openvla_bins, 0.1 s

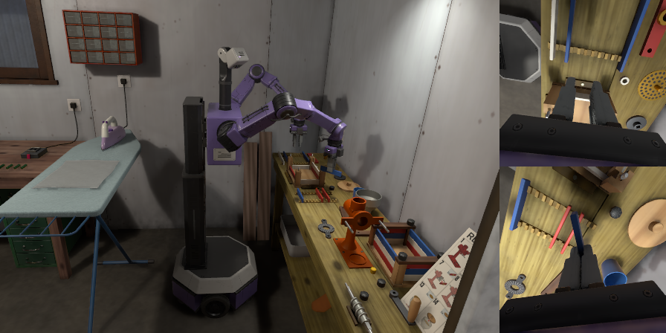R 401 12 1634, -4 93 37, 70 -24 67, 6. L 286 -132 2002, -3 93 38, 100 -1 9, 24. Base. Camera 760, 4 -93 -38

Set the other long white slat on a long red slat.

123 125 134 128 114 122 1 118 122 142 128 128 128 66 128 128 128
